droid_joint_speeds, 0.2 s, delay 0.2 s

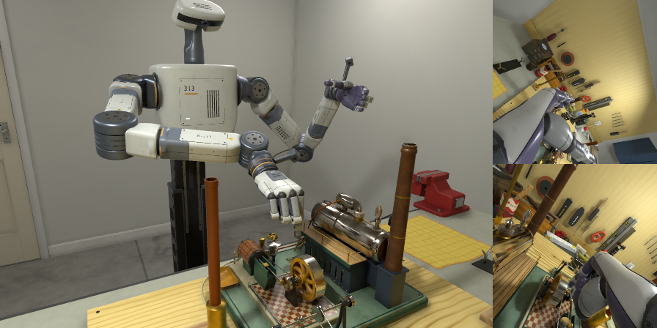R joints 75 16 -91 84 16 -70 86, 696 2 160, 39 -1 -92, 92 -3 39, 0, tips 22 45 81, 17 50 125, 6 43 75, -10 40 67, -22 39 60. L joints 1 41 37 131 82 -58 92, 471 319 436, 45 -89 11, -88 -42 24, 96, tips 15 12 123, 21 -106 124, 4 -106 125, -13 -107 122, -28 -104 102. Torso joints 822. Camera 1179 -344 462, -87 42 -26, 44 90 0

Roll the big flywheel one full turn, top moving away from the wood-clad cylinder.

[-0.12, -0.08, -0.07, -0.23, -0.24, 0.16, 0.14, 1.00, 0.000, 0.000, 0.000, 0.000, 0.000, 0.000, 0.000, 0.000, 0.000, 0.000, 0.000, 0.000, 0.000, 0.000, 0.000, 0.00, 0.00, 0.00, 0.00, 0.00, 0.00, -0.01, 0.00, 0.000, 0.000, 0.000, 0.000, 0.000, 0.000, 0.000, 0.000, 0.000, 0.000, 0.000, 0.000, 0.000, 0.000, 0.000, 0.001]
